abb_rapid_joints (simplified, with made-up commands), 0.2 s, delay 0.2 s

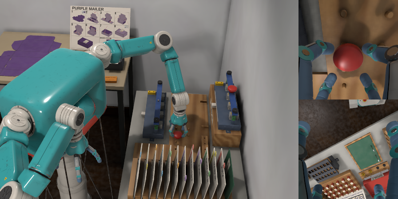R joints 68 63 -26 136 -64 116 -127, 282 -248 401, 0 0 -100, 79 62 0, 126, tips 0 -73 123, 72 0 123, 0 72 123, -72 0 123. L joints 68 72 -109 99 84 -44 -68, 390 416 40, 0 0 -100, 37 93 0, 56, tips 0 35 123, 35 0 123, 0 -35 123, -35 0 123. Torso joints 552. Base. Camera 896 -935 1388, -35 70 -62, 89 45 1
T_ROB_R: MoveAbsJ [68.1,63.4,-26.3,135.5,-64.2,115.6,-127.5], v10, fine, tool0;
T_ROB_R: g_MoveTo 126.1;
T_ROB_R: Set_thumb [0.0,-72.6,123.2];
T_ROB_R: Set_index [72.4,0.0,123.3];
T_ROB_R: Set_middle [0.0,72.4,123.3];
T_ROB_R: Set_ring [-72.4,0.0,123.3];
T_ROB_L: MoveAbsJ [68.4,72.0,-108.5,99.1,83.6,-44.1,-68.2], v10, fine, tool0;
T_ROB_L: g_MoveTo 56.4;
T_ROB_L: Set_thumb [0.0,34.9,122.9];
T_ROB_L: Set_index [35.1,0.0,123.3];
T_ROB_L: Set_middle [0.0,-34.9,123.2];
T_ROB_L: Set_ring [-35.2,0.0,123.2];
Set_torso [552.1];
Set_base [0.0,0.0,0.0];

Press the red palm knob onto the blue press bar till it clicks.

T_ROB_L: MoveAbsJ [66.5,70.2,-108.5,96.9,82.7,-42.6,-67.9], v50, fine, tool0;
T_ROB_L: g_MoveTo 29.9;
T_ROB_L: Set_thumb [0.0,26.9,122.9];
T_ROB_L: Set_index [26.1,0.0,123.2];
T_ROB_L: Set_middle [0.0,-25.9,123.2];
T_ROB_L: Set_ring [-26.2,0.0,123.2];
Set_base [-0.1,0.0,0.0];
